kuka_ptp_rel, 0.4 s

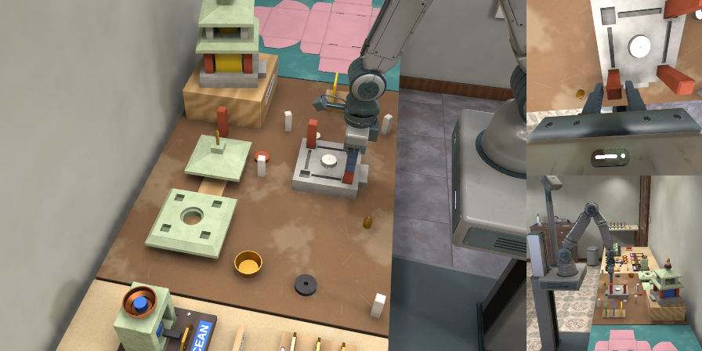R joints -6 27 2 137 -4 15 9, 395 44 104, 0 0 -100, 5 -100 0, 36. Torso joints 585. Base. Camera 383 860 873, 18 -67 -72, -96 -26 0

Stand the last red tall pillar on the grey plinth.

PTP_REL {A1 0.49, A2 -2.28, A3 0.44, A4 -0.36, A5 0.25, A6 2.63, A7 -0.34}
